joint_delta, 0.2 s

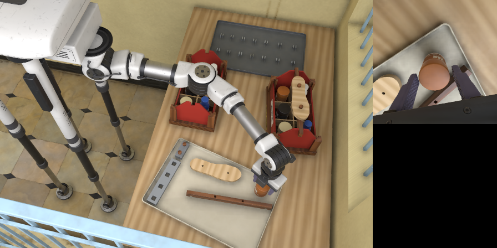R joints -8 89 95 53 88 85 -102, 883 -209 67, 0 0 -100, 84 -54 0, 59. Torso joints 609. Base. Camera 725 -746 1279, -12 51 -85, 97 23 0

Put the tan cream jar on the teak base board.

R500500500500500500500460 B500500500
